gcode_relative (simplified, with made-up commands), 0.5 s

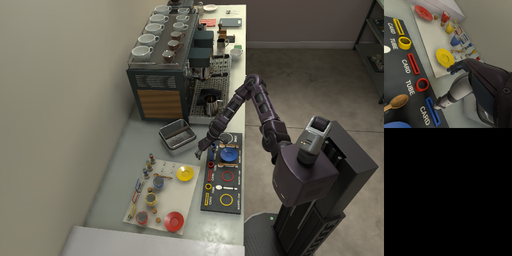R 325 -384 49, -5 0 -100, 99 12 -5, 77, tips 13 -5 105, 19 84 105, 5 84 105, -8 34 56, -18 33 50. Base. Camera 539 436 1208, -12 -66 -74, -96 27 -8

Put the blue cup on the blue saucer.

G91 G1 X118.4 Y31.3 Z1.2 A0.1 B-1.1 C0.0 S76.9
